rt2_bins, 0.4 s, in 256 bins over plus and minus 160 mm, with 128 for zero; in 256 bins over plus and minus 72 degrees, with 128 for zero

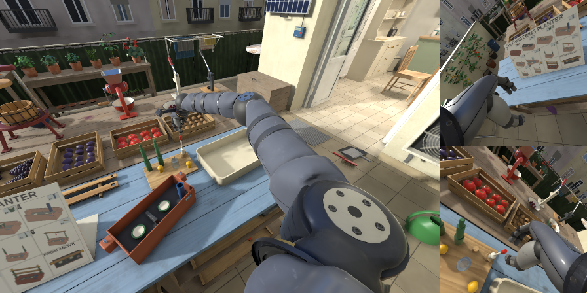R 746 -418 190, 0 0 -100, 97 -25 0, 28, tips 15 25 124, 24 68 125, 6 68 125, -10 40 66, -21 39 60. L 392 431 338, 0 0 -100, -100 -10 0, 58, tips 15 -10 125, 23 -83 125, 6 -83 125, -10 -40 66, -22 -39 59. Base. Head -46 40. Camera 109 -61 681, 53 -55 -65, -72 -69 0

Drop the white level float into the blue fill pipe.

0 127 129 108 127 129 127 201 128 131 128 128 125 128 128 124 128 128 128 128 128 128 128 128 128 128 128 128 128 100 128 128 128 128 128 128 128 128 128 128 128 128 128 128 128 128 128 128 128 128
